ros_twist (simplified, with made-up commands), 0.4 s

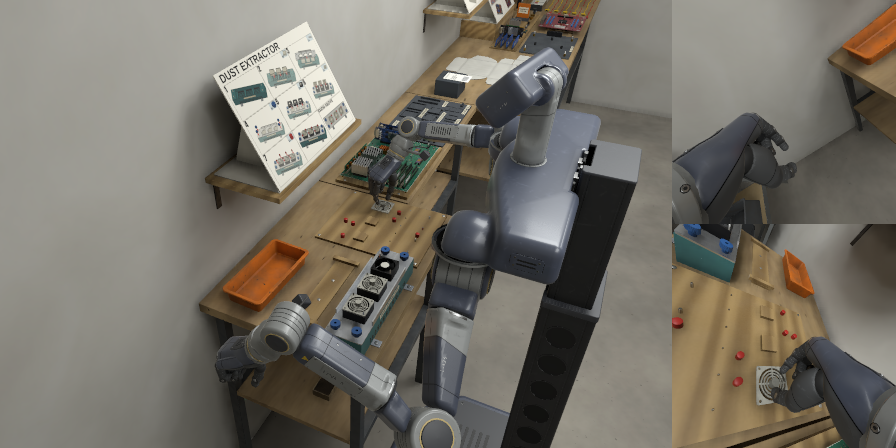R 482 -392 40, 0 0 -100, 49 87 0, 13, tips 15 28 125, 16 67 126, 6 44 74, -10 40 66, -21 39 60. L 418 464 153, -1 0 -100, -100 1 1, 11, tips 15 -29 125, 15 -65 126, 7 -44 74, -10 -40 66, -21 -39 60. Base. Camera -69 1030 1064, 36 -72 -59, -90 -45 -1

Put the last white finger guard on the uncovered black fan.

right_twist: {linear: {x: -0.001, y: -0.001, z: -0.031}, angular: {x: 0.00, y: 0.00, z: 0.00}}
right_gripper: {position: 0.000}
right_thumb: {thumb_x: 0.000, thumb_y: 0.015, thumb_z: 0.000}
right_index: {index_x: 0.000, index_y: -0.017, index_z: 0.000}
right_middle: {middle_x: 0.000, middle_y: 0.000, middle_z: 0.000}
right_ring: {ring_x: 0.000, ring_y: 0.000, ring_z: 0.000}
right_little: {little_x: 0.000, little_y: 0.000, little_z: 0.000}
left_twist: {linear: {x: 0.000, y: 0.000, z: 0.000}, angular: {x: 0.00, y: 0.00, z: 0.00}}
left_gripper: {position: 0.010}
left_thumb: {thumb_x: 0.000, thumb_y: 0.000, thumb_z: 0.000}
left_index: {index_x: 0.000, index_y: 0.000, index_z: 0.000}
left_middle: {middle_x: 0.000, middle_y: 0.000, middle_z: 0.000}
left_ring: {ring_x: 0.000, ring_y: 0.000, ring_z: 0.000}
left_little: {little_x: 0.000, little_y: 0.000, little_z: 0.000}
cmd_vel: {linear: {x: 0.000, y: 0.000}, angular: {z: 0.000}}
